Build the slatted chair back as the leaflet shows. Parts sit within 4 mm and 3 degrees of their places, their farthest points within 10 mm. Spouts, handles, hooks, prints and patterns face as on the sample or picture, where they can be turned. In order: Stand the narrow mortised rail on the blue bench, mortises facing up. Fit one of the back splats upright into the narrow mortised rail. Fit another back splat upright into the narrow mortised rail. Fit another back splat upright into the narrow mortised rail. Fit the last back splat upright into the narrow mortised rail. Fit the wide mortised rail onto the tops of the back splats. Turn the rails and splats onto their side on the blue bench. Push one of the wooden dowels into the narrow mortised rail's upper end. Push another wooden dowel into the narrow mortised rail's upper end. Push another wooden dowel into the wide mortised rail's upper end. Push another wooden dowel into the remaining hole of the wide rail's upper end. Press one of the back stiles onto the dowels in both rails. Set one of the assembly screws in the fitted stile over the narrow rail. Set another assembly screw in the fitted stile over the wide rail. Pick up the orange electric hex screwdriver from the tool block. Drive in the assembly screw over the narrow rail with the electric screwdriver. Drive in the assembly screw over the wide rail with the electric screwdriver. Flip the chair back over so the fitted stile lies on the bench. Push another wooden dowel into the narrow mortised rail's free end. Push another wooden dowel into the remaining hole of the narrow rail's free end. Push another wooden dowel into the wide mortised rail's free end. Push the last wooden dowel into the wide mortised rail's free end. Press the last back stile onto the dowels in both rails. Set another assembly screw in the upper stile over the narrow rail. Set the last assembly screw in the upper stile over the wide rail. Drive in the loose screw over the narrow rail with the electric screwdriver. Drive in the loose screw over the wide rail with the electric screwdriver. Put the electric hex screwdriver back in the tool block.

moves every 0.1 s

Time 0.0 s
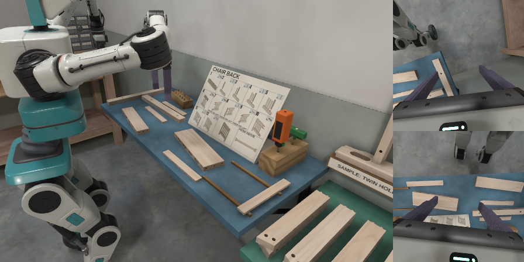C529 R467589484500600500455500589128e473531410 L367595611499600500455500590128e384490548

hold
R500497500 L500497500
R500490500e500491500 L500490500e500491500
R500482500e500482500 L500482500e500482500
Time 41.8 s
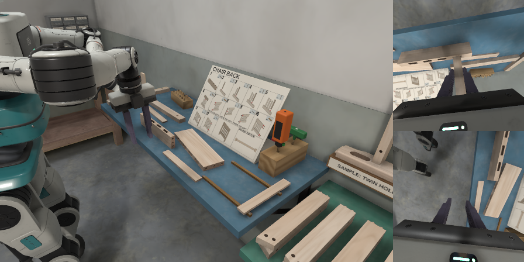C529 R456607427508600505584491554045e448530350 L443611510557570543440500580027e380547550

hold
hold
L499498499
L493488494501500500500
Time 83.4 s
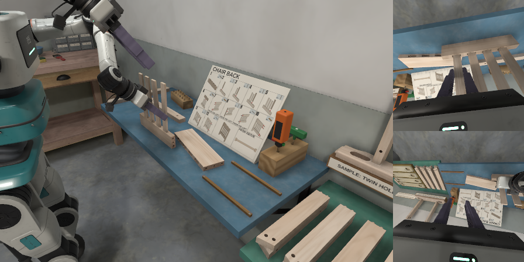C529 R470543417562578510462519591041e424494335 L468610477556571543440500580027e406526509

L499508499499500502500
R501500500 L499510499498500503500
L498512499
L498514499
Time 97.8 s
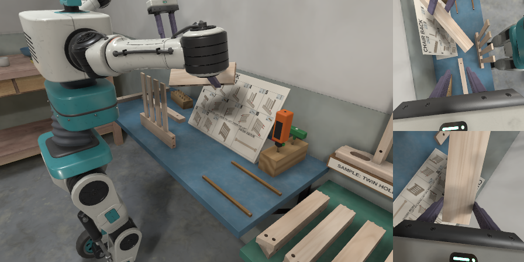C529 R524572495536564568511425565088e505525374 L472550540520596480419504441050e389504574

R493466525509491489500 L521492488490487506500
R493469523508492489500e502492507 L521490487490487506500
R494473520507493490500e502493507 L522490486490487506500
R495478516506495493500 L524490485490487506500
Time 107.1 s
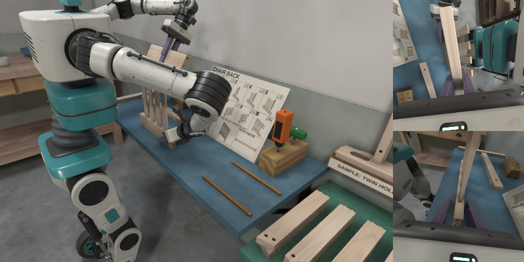C529 R467638480450558565579500561048e507549380 L465569515458585469432448449020e421515556

R500500500500500500460
R500500500500500500460
hold
R500500499500500500469
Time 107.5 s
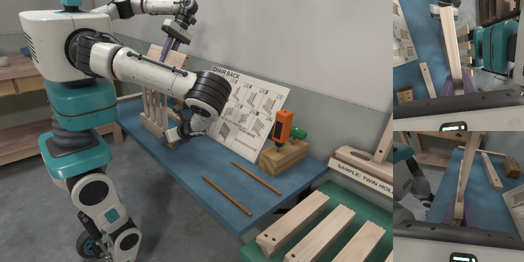C529 R468638480450558565579500561020e507549380 L465569515458585468432448449020e421515556

hold
hold
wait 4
R500500500 L498500489
L496502478
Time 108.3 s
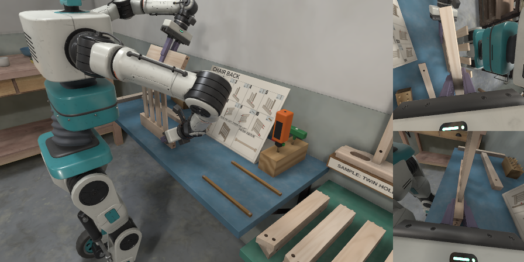C529 R468638480450558565579500561020e507549379 L465570512458585469432448449020e421515556

L495503470
L494504468499499501500
L494506471
L495506476
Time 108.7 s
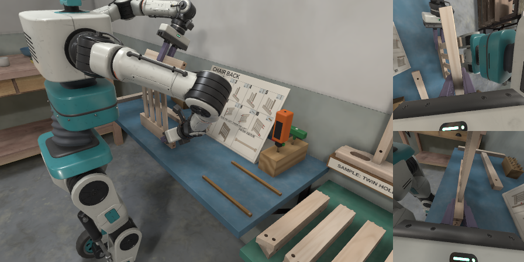C529 R468638479450558565579500561020e507549379 L462572499458585468433447448020e423515554

L493503484
L491500490
L491499493501500498500
L492499495503500495500
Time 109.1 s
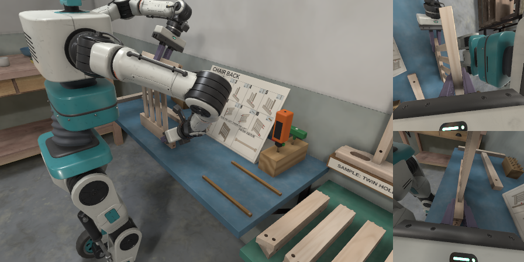C529 R468638479450558565579500561020e507549379 L459573494460586469432449448020e423515555

L495499496506500491500e490482503
L497499498510500488500
L497500498511500486500
L498500498511500486500
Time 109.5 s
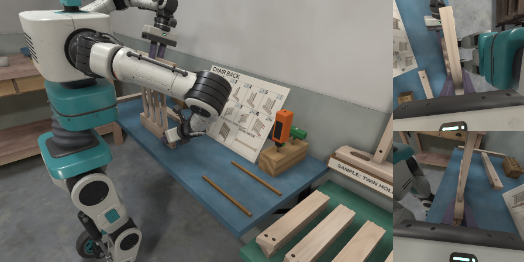C529 R468638479450558565579500561020e507549379 L457573493478596482424471442020e418506555

L498502499511500486500
L499503500511500486500
L500505501510500488500
L501506501508500491500
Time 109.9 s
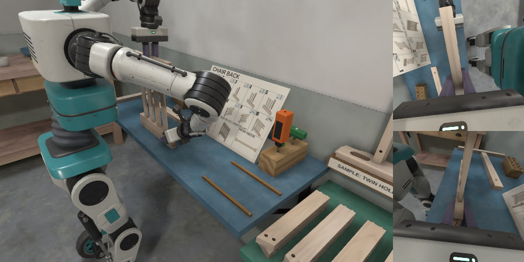C529 R468638479450558565579500561020e507549379 L457572492498600497421496439020e413496554

L501507501505500495500
hold
L500507501
hold
L500506501
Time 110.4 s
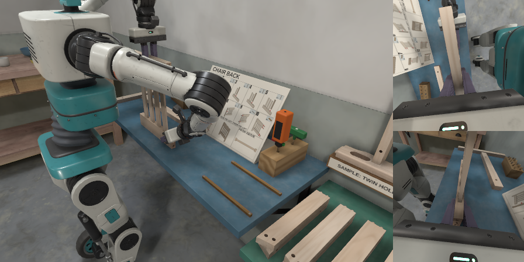C529 R468638479450558565579500561020e507549379 L457572493501600499421501439020e412494553

L500499502500500502500
L501492504499500503500
L504490508496500506500
L505493514493500509500
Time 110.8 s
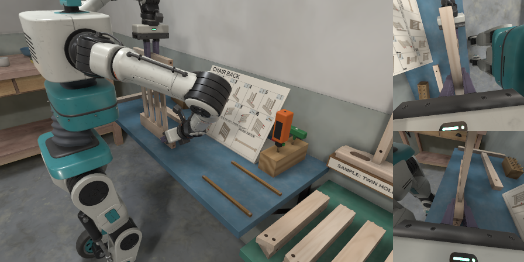C529 R468638479450558565579500561020e507549379 L458570495494600495421493439020e412496554

L507498520491500512500
L508499524490500514500
L508499525489500514500
L509499525489500514500
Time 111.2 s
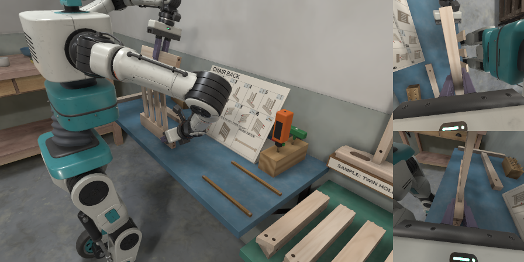C529 R468638480450558565579500561020e507549379 L461570506474594479425466443020e414506559

L509499523490500513500
L508499520492500511500
L505499515494500508500
L503498510496500506500
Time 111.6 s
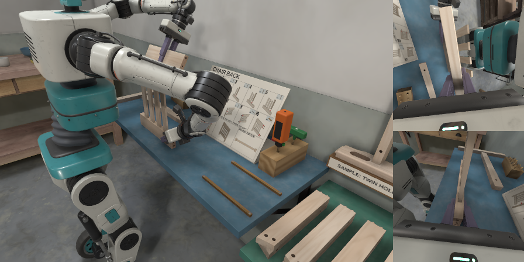C529 R468638480450558565579500561020e507549379 L464569514460586468432448448020e419514558

L502499505
L501499502500500501500
Le501496498
L500499500
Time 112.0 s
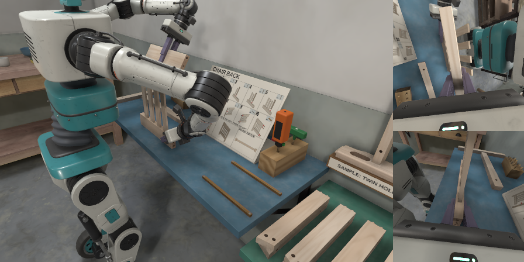C529 R468638480450558565579500561020e507549379 L464569515458585467433447449020e421515557

hold
hold
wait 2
L498500491503500496500
L495500482507500491500
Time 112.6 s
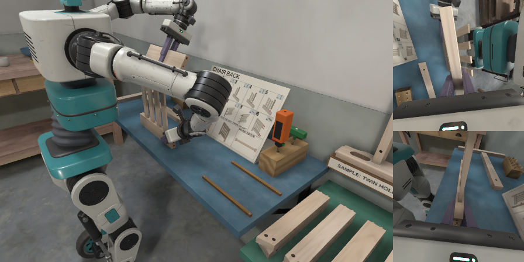C529 R468638480450558565579500561020e507549379 L464570513460586469432449448020e420513557

L493499476510500487500
L493499473511500486500
L493499472511500486500
L493499472510500486500
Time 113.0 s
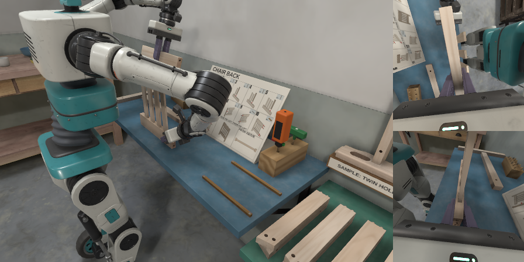C529 R468638480450558565579500561020e507549380 L462570504476596482424470442020e415503557

L494499473510500486500
L495499476509500488500
L496502483507500491500
L497505489504500494500
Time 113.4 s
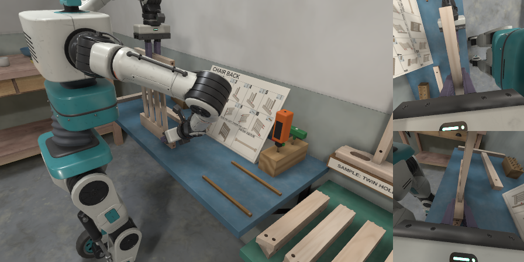C529 R468638479450558565579500561020e507549380 L459570492496600497421495439020e414494551

L498506495e500494495
L499506498e500498497
L500505500500500500500e501501499
L500506500
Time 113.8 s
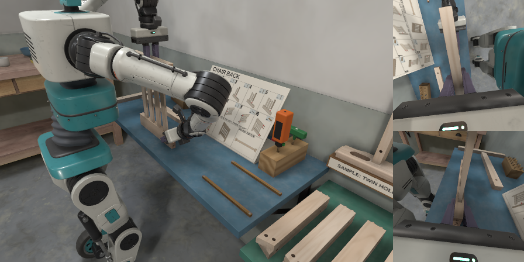C529 R468638479450558565579500561020e507549379 L459572490500600500421500439020e414493549

hold
hold
hold
hold
hold
